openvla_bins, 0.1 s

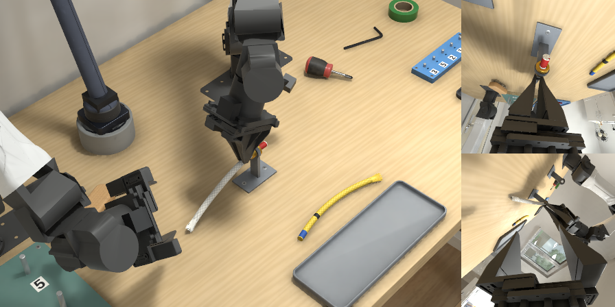R -106 83 1137, 69 -27 67, -37 -93 1, 75. L 23 3 1255, -27 87 41, 73 47 -51, 8. Camera 954, -4 -71 -70

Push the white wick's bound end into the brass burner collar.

128 128 128 128 128 128 255 128 128 128 128 129 128 0
